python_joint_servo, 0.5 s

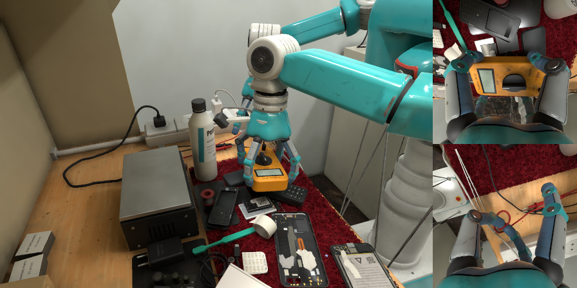R joints 70 36 -50 97 68 -95 127, 509 -99 60, 17 14 -98, 51 -86 -4, 2, tips 0 -10 110, 76 0 121, 0 6 110, -77 0 121. L joints 83 26 -56 70 -110 101 2, 565 98 73, 8 7 -99, 59 -81 -1, 94, tips 0 55 122, 53 0 123, 0 -52 123, -50 0 123. Torso joints 315. Camera 752 512 411, -18 -83 -52, -96 26 -7
right.servo_j([1.216, 0.620, -0.867, 1.700, 1.187, -1.658, 2.210])
right.gripper.move(0.002)
right.move_thumb(0.000, -0.010, 0.110)
right.move_index(0.076, 0.000, 0.121)
right.move_middle(0.000, 0.006, 0.110)
right.move_ring(-0.077, 0.000, 0.121)
left.servo_j([1.440, 0.450, -0.982, 1.226, -1.928, 1.766, 0.039])
left.gripper.move(0.094)
left.move_thumb(0.000, 0.055, 0.122)
left.move_index(0.053, 0.000, 0.123)
left.move_middle(0.000, -0.052, 0.123)
left.move_ring(-0.050, 0.000, 0.123)
torso.move(0.315)

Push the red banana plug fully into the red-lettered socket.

right.servo_j([1.130, 0.781, -0.783, 2.027, 1.024, -1.523, 2.258])
right.gripper.move(0.000)
right.move_thumb(0.000, 0.006, 0.097)
right.move_index(0.076, 0.000, 0.122)
right.move_middle(0.000, -0.017, 0.088)
right.move_ring(-0.076, 0.000, 0.122)
left.servo_j([1.443, 0.462, -0.982, 1.271, -1.911, 1.758, -0.045])
left.gripper.move(0.079)
left.move_thumb(0.000, 0.019, 0.116)
left.move_index(0.005, 0.000, 0.109)
left.move_middle(0.000, -0.004, 0.108)
left.move_ring(-0.002, 0.000, 0.106)
